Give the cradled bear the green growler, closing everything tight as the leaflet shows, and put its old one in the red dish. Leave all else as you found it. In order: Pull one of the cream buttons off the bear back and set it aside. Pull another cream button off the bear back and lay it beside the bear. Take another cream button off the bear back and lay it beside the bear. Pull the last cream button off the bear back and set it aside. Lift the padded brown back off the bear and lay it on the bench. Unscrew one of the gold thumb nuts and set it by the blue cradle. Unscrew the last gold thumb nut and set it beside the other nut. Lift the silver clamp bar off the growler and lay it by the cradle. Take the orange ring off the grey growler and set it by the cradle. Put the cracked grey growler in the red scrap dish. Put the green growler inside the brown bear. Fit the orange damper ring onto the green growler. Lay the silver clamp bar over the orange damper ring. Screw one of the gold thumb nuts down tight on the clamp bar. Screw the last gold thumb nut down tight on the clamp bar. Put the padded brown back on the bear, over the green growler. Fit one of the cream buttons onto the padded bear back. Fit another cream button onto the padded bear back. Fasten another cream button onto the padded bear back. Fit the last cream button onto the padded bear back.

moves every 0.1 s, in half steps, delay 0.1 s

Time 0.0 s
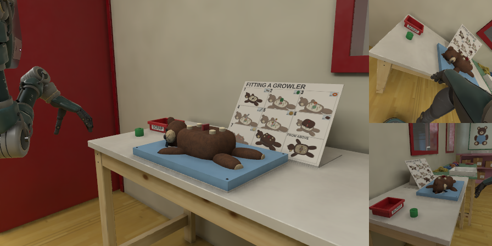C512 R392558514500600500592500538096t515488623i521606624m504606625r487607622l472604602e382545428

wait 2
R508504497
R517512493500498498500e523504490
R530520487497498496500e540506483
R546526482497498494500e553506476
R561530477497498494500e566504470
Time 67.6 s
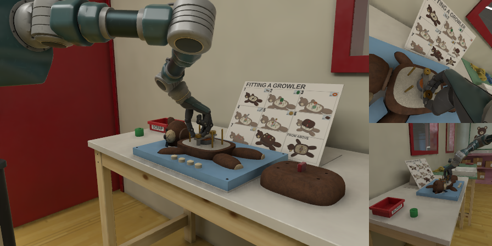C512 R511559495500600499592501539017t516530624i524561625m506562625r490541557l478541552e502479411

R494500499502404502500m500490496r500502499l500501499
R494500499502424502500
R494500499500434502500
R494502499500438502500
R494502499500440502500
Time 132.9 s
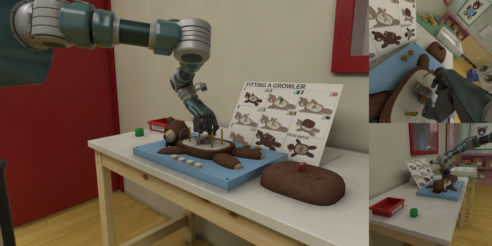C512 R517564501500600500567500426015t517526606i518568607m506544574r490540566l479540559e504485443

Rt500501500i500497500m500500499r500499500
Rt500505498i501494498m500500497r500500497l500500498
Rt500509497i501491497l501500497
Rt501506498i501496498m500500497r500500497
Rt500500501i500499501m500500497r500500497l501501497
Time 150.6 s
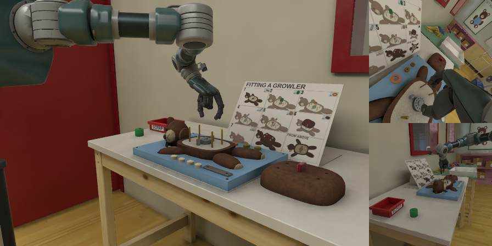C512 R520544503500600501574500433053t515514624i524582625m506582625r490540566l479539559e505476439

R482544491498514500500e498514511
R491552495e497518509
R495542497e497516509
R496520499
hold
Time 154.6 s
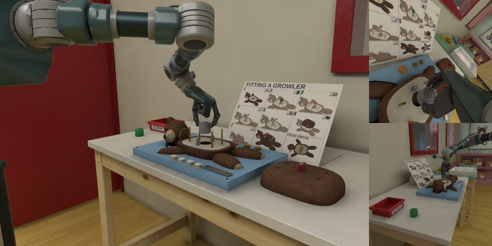C512 R517550502499600500594501467038t515518625i524571625m506571625r490541557l479540552e505476431

R496450501500410500500t501516497e487488405
R496460501502430500500r500501499e489494425
R496474501502456500500m499492498
R496488501500480500500
hold
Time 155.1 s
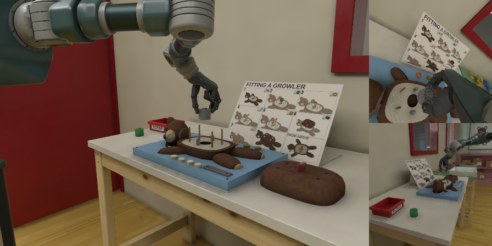C512 R517538502500600500593500536037t515519624i524571626m506572625r490543556l478541551e502473410

R498500500
hold
hold
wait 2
R497500496
hold
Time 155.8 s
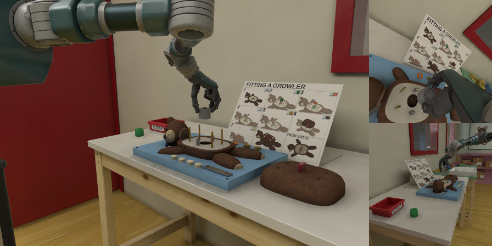C512 R517538502500600500593500538037t515519624i524571626m506571625r490543556l478541551e502473410

R496498499
hold
hold
B506503507
B516507520
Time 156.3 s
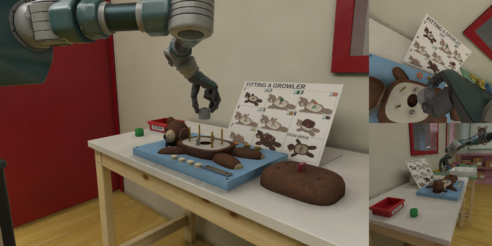C512 R517538502500600500593500538037t515519624i524571626m506571625r490543556l478541551e502473410

R499500504500500500500 B528513536
B538518549
B545522558
B549524564
B550525566
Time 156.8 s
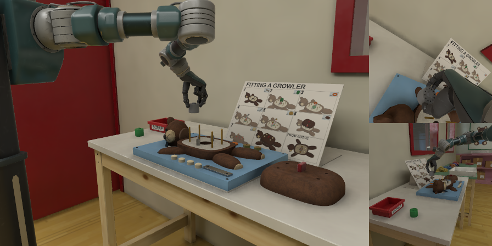C512 R507538543500600500586500552037t515519624i524571626m506571625r490543556l478541551e506473444

B548525564
B544523558
B537519548
B527513536
B516507522
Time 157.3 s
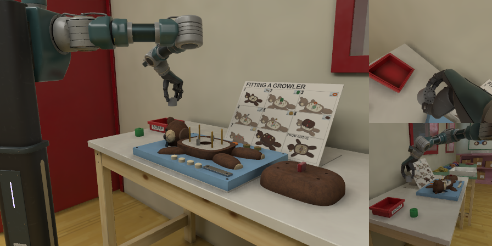C512 R482538594500600499573501568037t515519624i524571626m506571625r490543556l478541551e502473498

hold
hold
R497498496
hold
hold
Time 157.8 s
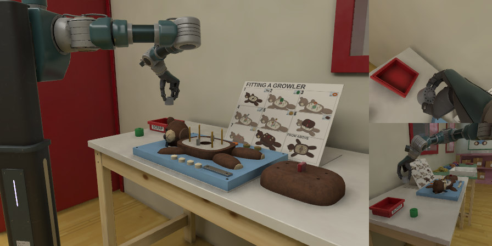C512 R480538597500600500571500570037t515519624i524571626m506571625r490543556l478541551e501473507

hold
hold
hold
R492504524
R487512553
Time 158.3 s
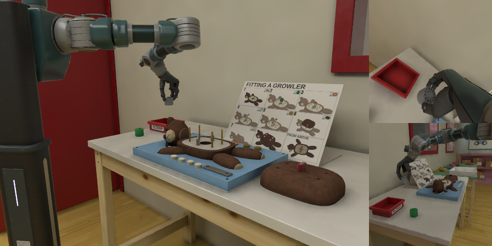C512 R479538598500600500571500570037t515519624i524571626m506571625r490543556l478541551e501473508

R480520581
R478522591
R479522585
R482522572e472502572
R487526555t502515497i498492498m501493498e474506558
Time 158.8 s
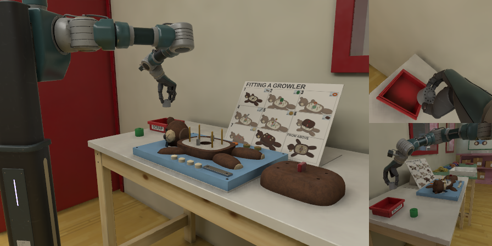C512 R474544620499600499571501570037t515519624i524571626m506571625r490543556l478541551e495474528

R489530543
R492538524502502498500
R496544511
R496546503502500500500t501513498i499494499m500494499
R498544498t501511498i499495499m500495499
